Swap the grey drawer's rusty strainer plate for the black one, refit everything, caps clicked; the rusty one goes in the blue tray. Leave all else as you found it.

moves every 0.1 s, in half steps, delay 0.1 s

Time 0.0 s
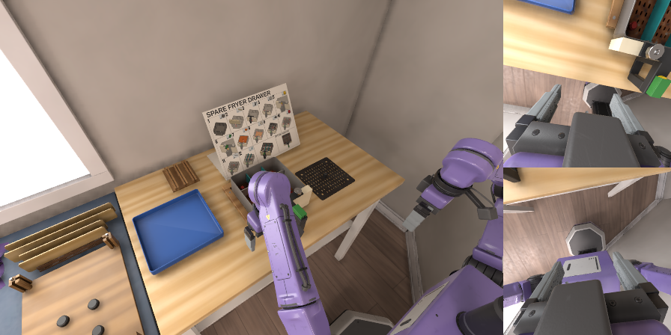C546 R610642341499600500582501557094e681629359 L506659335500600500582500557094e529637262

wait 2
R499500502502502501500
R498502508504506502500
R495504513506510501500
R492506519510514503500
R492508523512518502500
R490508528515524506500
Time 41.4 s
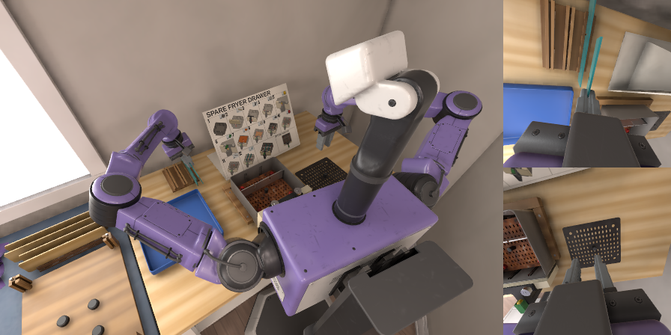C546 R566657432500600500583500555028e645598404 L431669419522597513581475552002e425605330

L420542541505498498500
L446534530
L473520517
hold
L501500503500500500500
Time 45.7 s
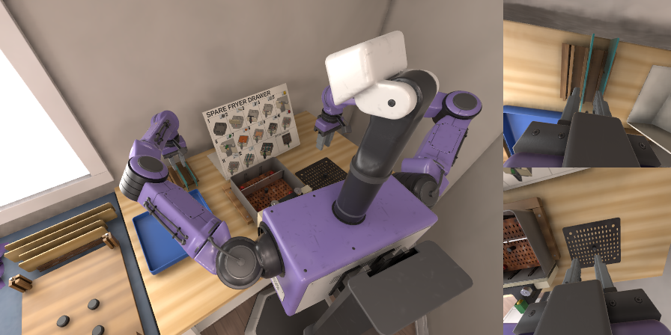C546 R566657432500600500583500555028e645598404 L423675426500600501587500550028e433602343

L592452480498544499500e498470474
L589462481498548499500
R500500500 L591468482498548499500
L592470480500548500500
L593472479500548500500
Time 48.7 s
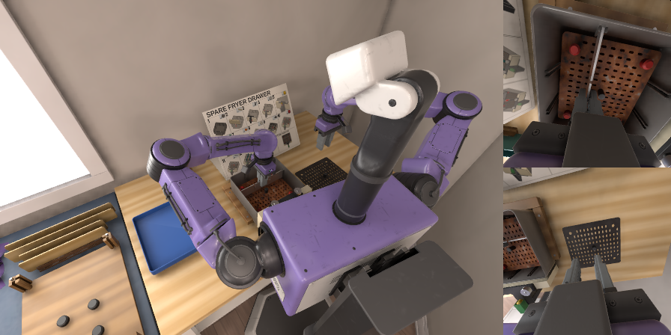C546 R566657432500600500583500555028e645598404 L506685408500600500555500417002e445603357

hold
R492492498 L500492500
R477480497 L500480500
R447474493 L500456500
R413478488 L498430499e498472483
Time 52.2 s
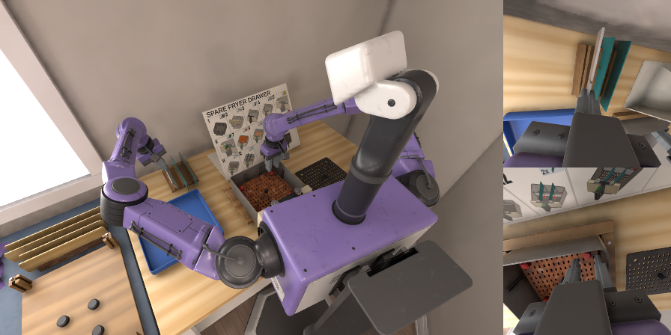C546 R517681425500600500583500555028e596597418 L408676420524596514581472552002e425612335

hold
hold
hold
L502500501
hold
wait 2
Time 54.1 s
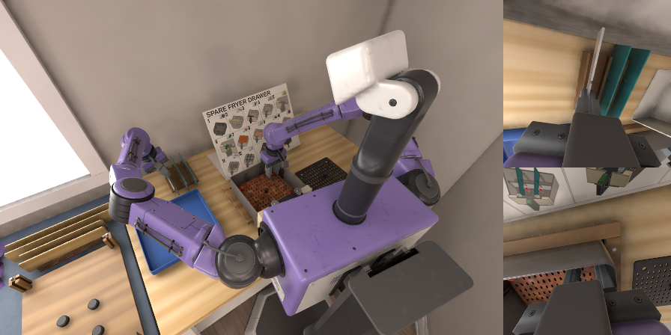C546 R517690425500600500583500555028e594601420 L408687421519597512582477553002e426614338

R502500501 L510506507477500535500e527482539
L506504505484500526500
L504506502
hold
hold
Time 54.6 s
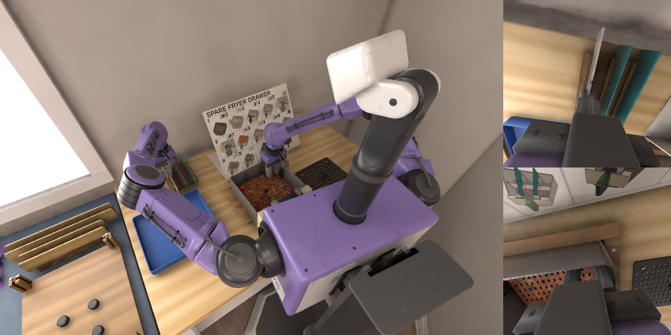C546 R518691425500600500583500555028e594601420 L409688422499600500584501554002e430612344

hold
hold
hold
hold
hold
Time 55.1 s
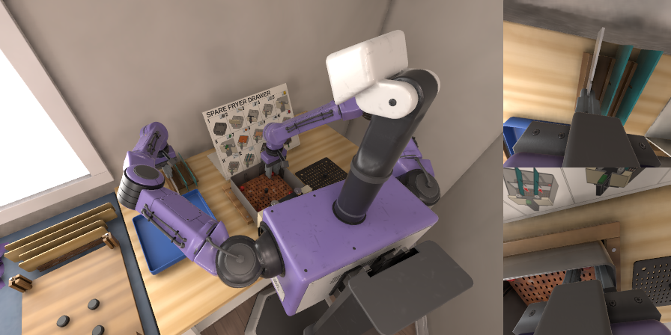C546 R517691425500600500583500555028e594601420 L409689422500600500584500554002e430612344

hold
hold
hold
hold
hold
L501500498500500500526
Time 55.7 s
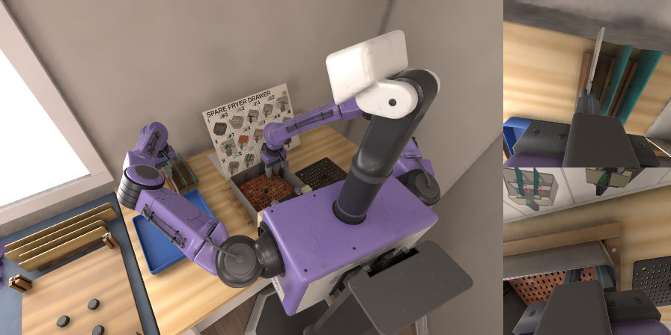C546 R517691425500600500583500555028e594601420 L409689422500600500584500554002e430612344

hold
hold
hold
L500494500
L500474500
L504450500
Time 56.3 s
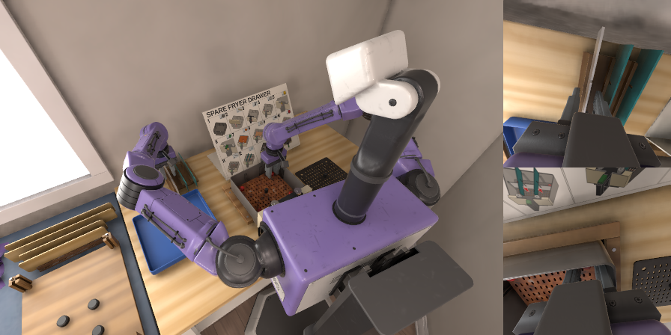C546 R517691425500600500583500555028e594601420 L409688422500600500584500554028e430611343

L522422498501500498500
L544406494502500496500
L577412486504500493500e495450459
L604432482506500489500e491458452
L624454479507500486500e489466451
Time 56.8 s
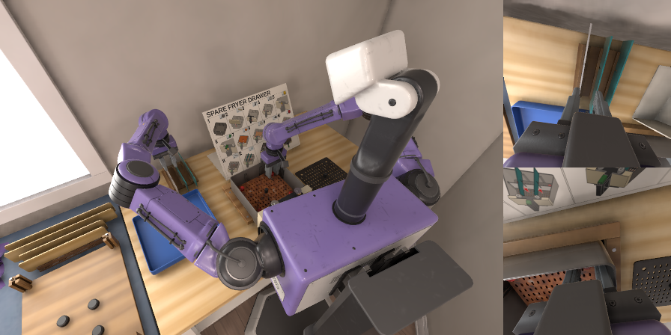C546 R517691425500600500583500555028e594601420 L418672420502600502584497554028e429601336

L633468479508500484500e492472455
L638478478509500482500
L641486477509500482500
L641490477509500482500
L639496476511500483500e497490480
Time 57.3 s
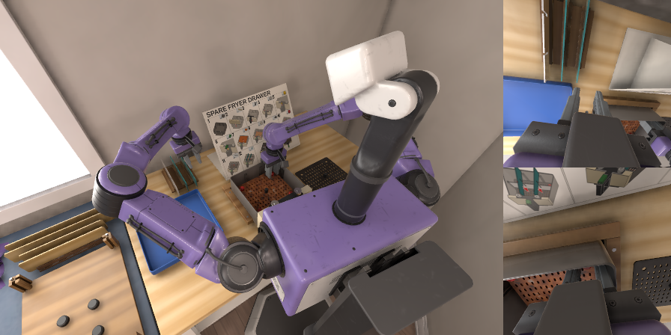C546 R517691425500600500583500555028e594601420 L447665416513599509583484553028e428595328

L638502478511500483500e498496487
L638508478509500482500e498498495
L640512479510500481500e504496505
L640518479510500481500e509494514
L638526478511500483500e511494522
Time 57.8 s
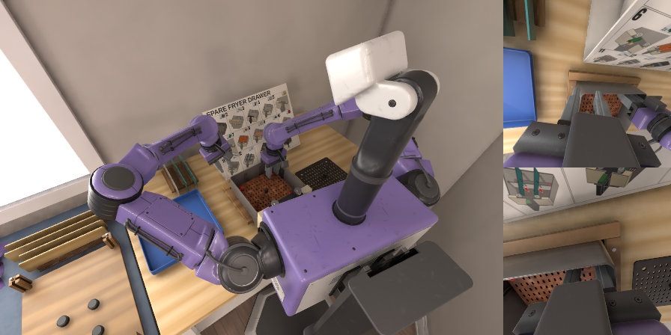C546 R517691425500600500583500555028e594601420 L477666411525595517580470552028e429594328

L631536479511500483500e516498533
L619556479507500486500e520500544
L599570484506500489500e523504551
L563570488504500493500
L531560493
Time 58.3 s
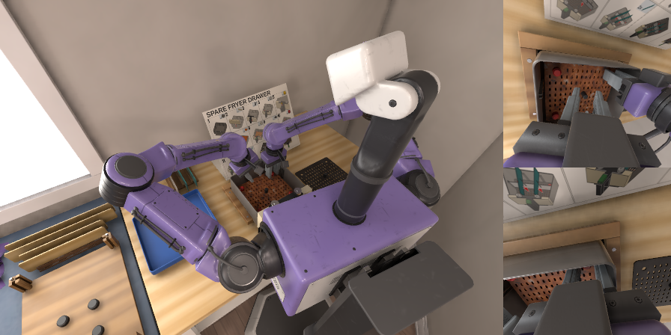C546 R517691425500600500583500555028e594601420 L503677406534591523576459550028e434594337

L510536498
L503518499
hold
hold
R500500500500502500472 L500500500500500500472
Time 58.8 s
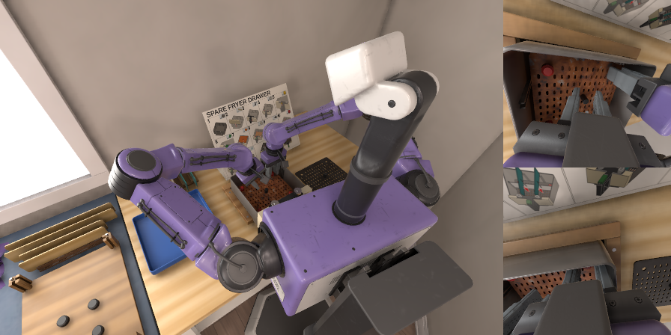C546 R517691425500600500583500555028e594601420 L505683406535591523576458550028e434595339

hold
hold
hold
hold
hold
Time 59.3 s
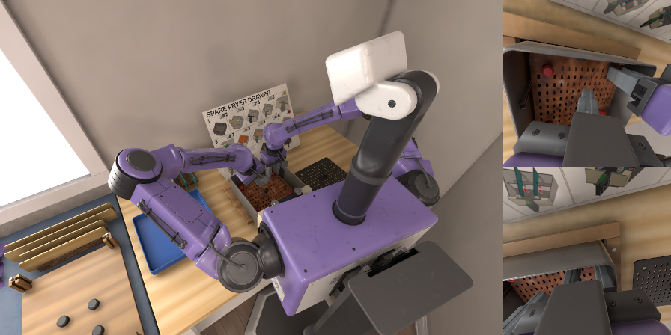C546 R517691425500600500584500554017e594601420 L505683406535591523576458550000e434595339

hold
L507510504
L519526512
L522536514
L516538508
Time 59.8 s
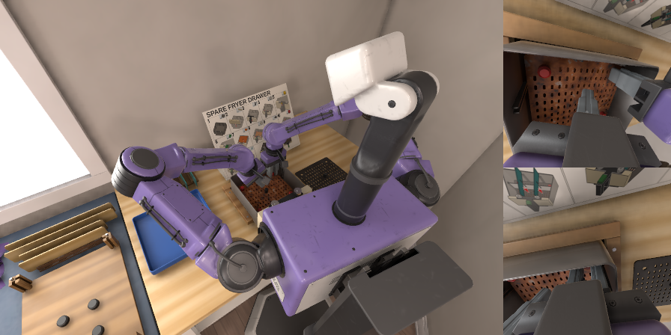C546 R517691425500600500584500554017e594601420 L507687407535591523576458550000e436595343

L505532503e504514518
L500532500
R502494501 L500524500
R502486501
R502468501
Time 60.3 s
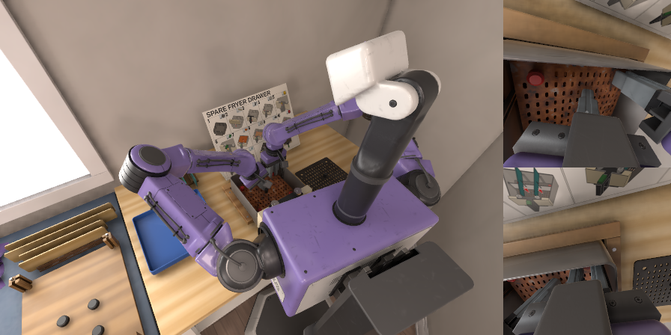C546 R517691425500600500584500554017e594601420 L508691408536590524576457549000e437597345

R500444500
R499412502e516462486
R499398502e520460483
R509400525
R526416554
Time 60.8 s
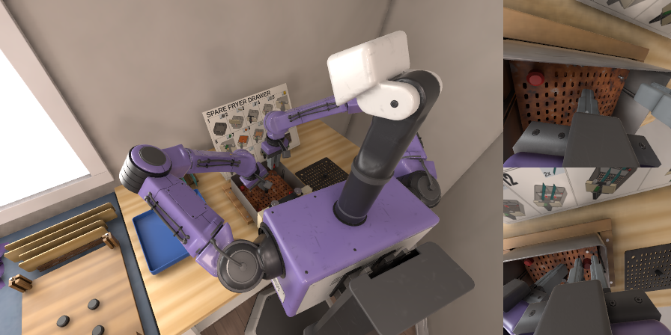C546 R518673426500600501584500554017e598593417 L508691408536590524576457549000e437597345

R541460580
R550504599e538526513
R553546605
R553570602
R546586589
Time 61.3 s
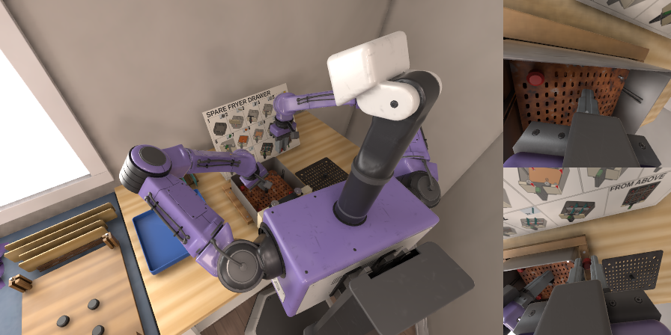C546 R529673445500600499584500554017e605598420 L508691408536590524576457549000e437597345

R536600573e507560522
R524604549e499558520
R511600526e494552515
R503576511
R498546504
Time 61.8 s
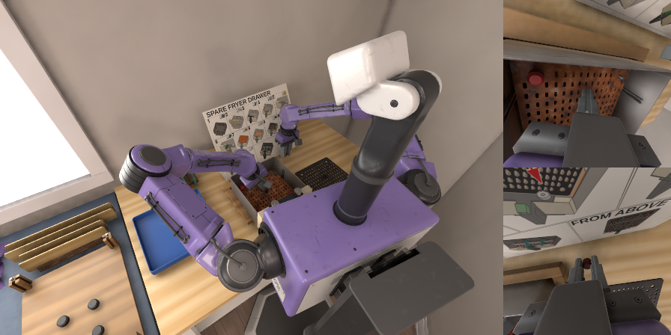C546 R534694455500600500584500554017e605610423 L508691408536590524576457549000e437597345

R497520501
hold
hold
R499502502
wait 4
R497502505
hold
